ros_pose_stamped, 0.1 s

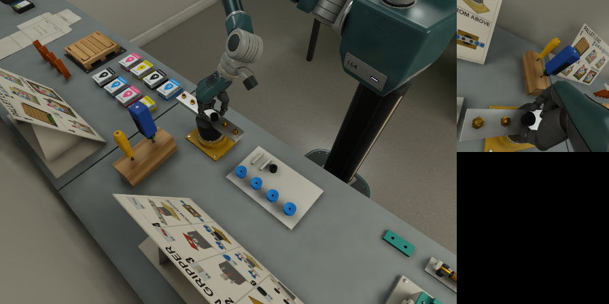R 481 -177 148, -1 0 -100, 95 -30 -1, 18, tips 14 24 124, 15 70 125, 6 43 74, -10 40 66, -22 39 60. Base. Camera 731 334 765, -28 -50 -82, -83 56 -6
pose: {position: {x: 0.4812, y: -0.1771, z: 0.1483}, orientation: {x: -0.807, y: -0.591, z: 0.007, w: 0.002}}
gripper: {position: 0.0179}
thumb: {thumb_x: 0.0142, thumb_y: 0.0235, thumb_z: 0.1239}
index: {index_x: 0.0151, index_y: 0.0699, index_z: 0.1252}
middle: {middle_x: 0.0063, middle_y: 0.0430, middle_z: 0.0742}
ring: {ring_x: -0.0103, ring_y: 0.0402, ring_z: 0.0658}
little: {little_x: -0.0217, little_y: 0.0387, little_z: 0.0597}
base: {forward: 0.0000, left: 0.0000, turn_left: 0.000}

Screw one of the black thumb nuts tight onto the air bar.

pose: {position: {x: 0.4815, y: -0.1783, z: 0.1489}, orientation: {x: -0.656, y: -0.755, z: 0.001, w: -0.001}}
gripper: {position: 0.0176}
thumb: {thumb_x: 0.0144, thumb_y: 0.0235, thumb_z: 0.1239}
index: {index_x: 0.0151, index_y: 0.0690, index_z: 0.1250}
middle: {middle_x: 0.0063, middle_y: 0.0431, middle_z: 0.0745}
ring: {ring_x: -0.0104, ring_y: 0.0402, ring_z: 0.0657}
little: {little_x: -0.0215, little_y: 0.0386, little_z: 0.0598}
base: {forward: 0.0000, left: 0.0001, turn_left: 0.000}
